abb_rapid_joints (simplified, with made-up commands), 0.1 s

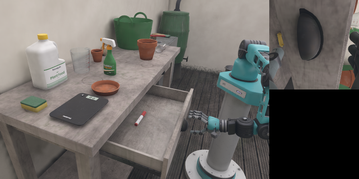R joints -54 85 90 78 9 86, 501 167 783, 71 -67 -22, 18 -12 98, 92, tips 0 -52 122, 19 54 123, 0 55 123, -19 57 122. Camera 1063 767 1361, -34 -82 -46, -93 36 3
MoveAbsJ [-54.5,85.3,90.5,77.9,8.6,85.5], v10, fine, tool0;
g_MoveTo 92.1;
Set_thumb [0.0,-52.1,122.2];
Set_index [19.3,53.7,122.7];
Set_middle [0.0,54.8,122.6];
Set_ring [-19.3,57.2,121.9];

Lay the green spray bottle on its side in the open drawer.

MoveAbsJ [-56.1,77.4,101.8,73.8,4.7,85.6], v500, fine, tool0;
g_MoveTo 91.2;
Set_thumb [0.0,-53.1,121.9];
Set_index [19.3,52.2,123.1];
Set_middle [0.0,53.0,122.9];
Set_ring [-19.3,51.7,123.0];
